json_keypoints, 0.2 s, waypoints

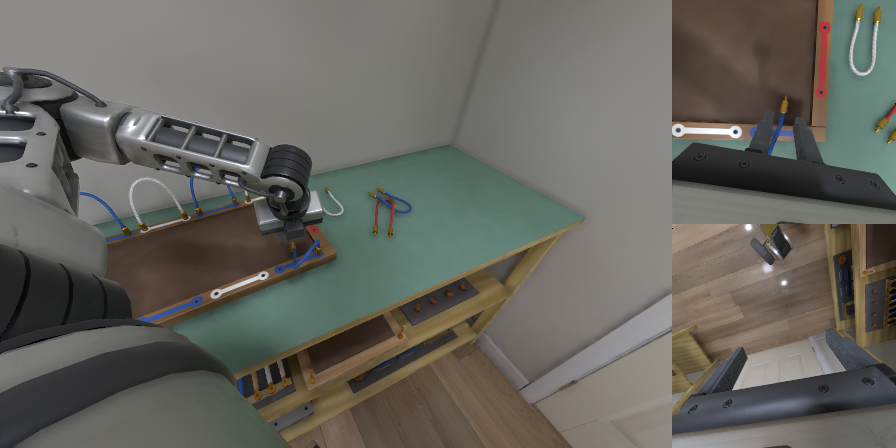R 301 -290 1054, 0 0 -100, 56 83 0, 110. L 367 349 931, 23 33 -92, 81 -58 0, 29. Base. Head 35 41. Camera 109 49 1298, 61 44 -66, 58 -81 0
{"right": {"points": [300.7, -290.3, 1174.2, 263.9, -344.0, 1054.2, 337.3, -236.7, 1054.1]}, "left": {"points": [338.5, 309.4, 1040.6, 386.3, 334.6, 930.7, 346.9, 362.9, 930.8]}, "base": [0.0, 0.0, 0.000], "head": [0.619, 0.722]}

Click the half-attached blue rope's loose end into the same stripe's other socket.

{"right": {"points": [300.6, -290.2, 1174.2, 263.9, -343.9, 1054.2, 337.3, -236.6, 1054.2]}, "left": {"points": [340.1, 312.2, 1035.0, 387.3, 336.5, 924.7, 348.2, 365.2, 924.9]}}
